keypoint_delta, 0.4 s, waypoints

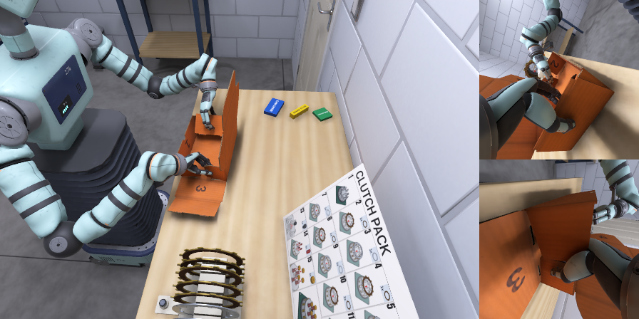R -107 708 535, 72 68 -11, 16 -1 99, 0, tips 11 34 103, 18 44 106, 7 43 105. L -110 684 743, 28 94 -22, 21 16 96, 43, tips 13 -12 104, 18 -68 105, 3 -66 105. Base. Camera 745, -1 77 64, 100 1 0

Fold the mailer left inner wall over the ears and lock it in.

R503503499497503500497503500t505530484i498478488m497488494 L491518494513490511524506545t500495500i500506500m500504500 B500500500
